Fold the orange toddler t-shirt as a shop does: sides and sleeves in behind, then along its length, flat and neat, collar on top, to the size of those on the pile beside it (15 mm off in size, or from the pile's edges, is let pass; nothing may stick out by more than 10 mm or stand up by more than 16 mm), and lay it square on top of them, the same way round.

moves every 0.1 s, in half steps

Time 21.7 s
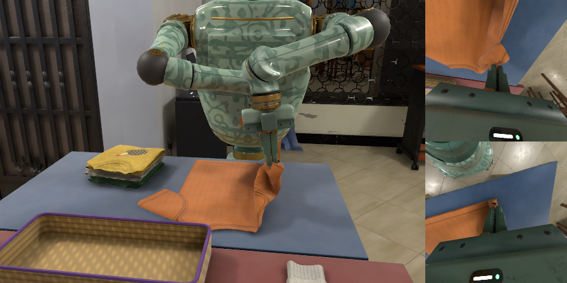C519 R543598508521598497597478485002e461531496 L534579443512599488599487495003e592506474

R507502499501500507500 L521508497505488509500
R506502500501500507500 L517510498504490507500
R503500500 L511506500501494504500
hold
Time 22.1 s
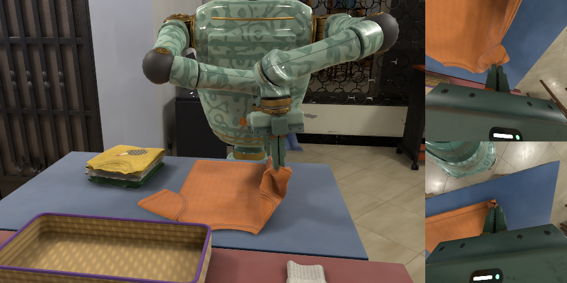C519 R544599508517598498597483485002e465530495 L537581443508599491600492502003e597508474

hold
hold
hold
hold
R506504500501500504500 L511512498503494503500
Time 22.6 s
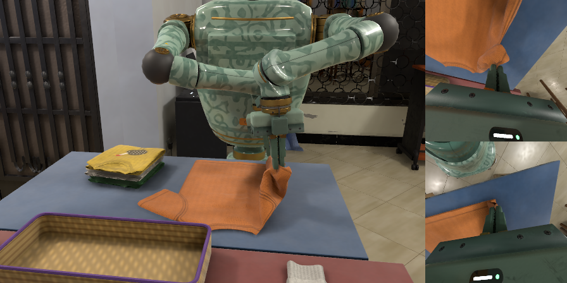C519 R544599508517598498597483485002e465530495 L537581443508599491600492502003e598508474

R511508500501500507500 L523526498505490506500
R514510501501500510500 L530534497505490509500
R513510502501500510500 L527532497504492507500
R508510503 L521532499
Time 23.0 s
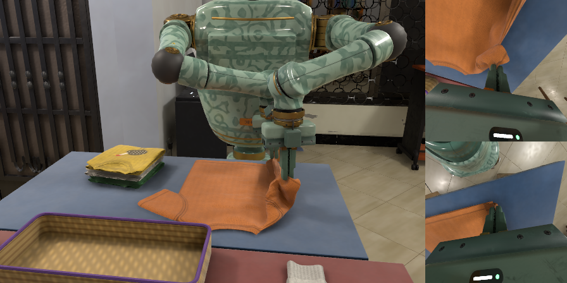C519 R547601508510599499598490485002e471530495 L543588442503600496600497509003e603513475

R504508502 L514530501
R500504500500500497500 L500522503499502499500
R496500501497500494500 L487514504496506496500
R494498503499500493500 L479510506493510493500
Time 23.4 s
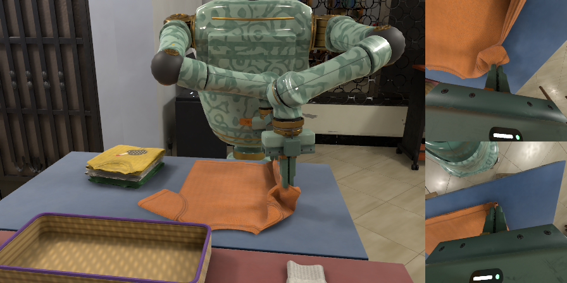C519 R547602508513599498598487485002e471531495 L542593442505600494600495506003e603516475

R493500504499500493500 L477510505493512493500
R491500502498500491500 L473508506495514491500
R489500502498500489500 L470506506496518490500
R486500502498500489500e461516511 L466504507495522488500
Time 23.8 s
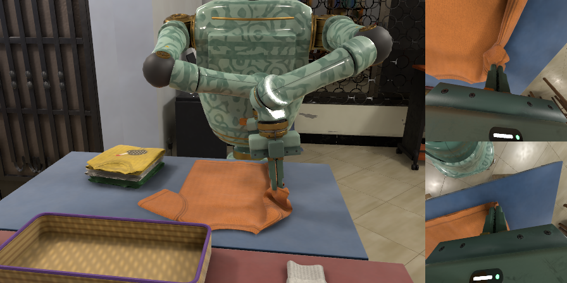C519 R545602508519598497597481485002e465533496 L537595443510599490599490496003e595516474

R486498502499500490500 L466504507495522488500
R489498502498500489500 L466504507493522490500
R489500502499500487500 L466506507493522490500
R487500504499500487500 L464504506495522488500
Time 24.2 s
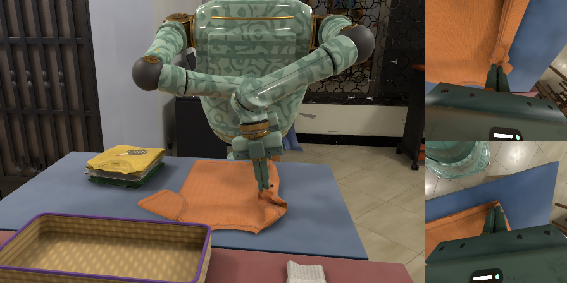C519 R542602508528596496595471485002e457535498 L529596444517597483596480479003e585515475

R486500502498500489500 L464504506495522488500
R487500504498500489500 L467504506495522488500
R489502502499500490500 L471508507495520488500
R490504504498500491500 L471508507498518489500
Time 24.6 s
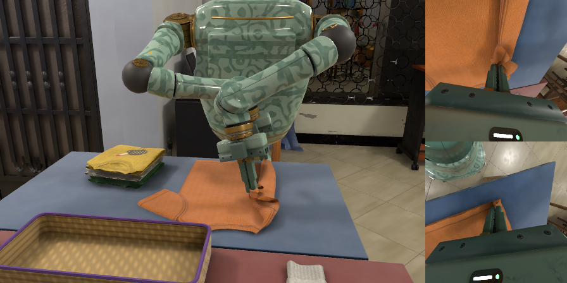C519 R540602509535594495592465486002e450538501 L523598445521595477590472468003e574515477

R489504502498500491500 L470510506498518489500
R489504502499500490500 L472510504498518489500
R490504501499500490500 L470510506496520487500
R490504501498500491500 L471508507496520487500
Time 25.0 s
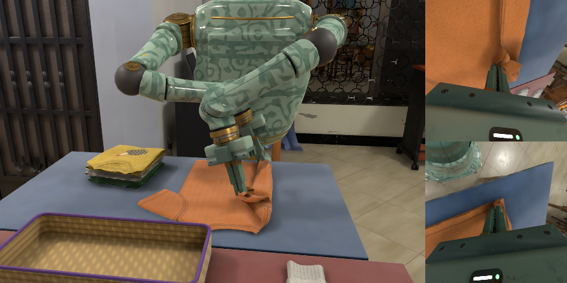C519 R537603509542591494590458486002e444540504 L516600447527592472581463455003e565517480

R489502502498500491500 L471508507498518489500
R493502504499500493500 L477508505498514491500
R494504503500500494500 L479508503497510494500
R493506501500500494500 L481508503499510496500
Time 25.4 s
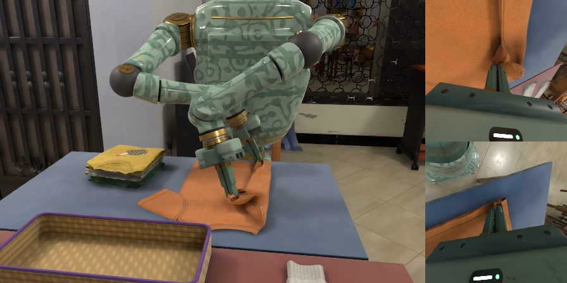C519 R535604510546588493587453487002e439542507 L511602447530590468574457448003e557519484

R493504501499500496500 L483508505499510496500
R494504503499500496500 L483508505499508496500
R494504503499500496500 L484506504499508496500
L491504502
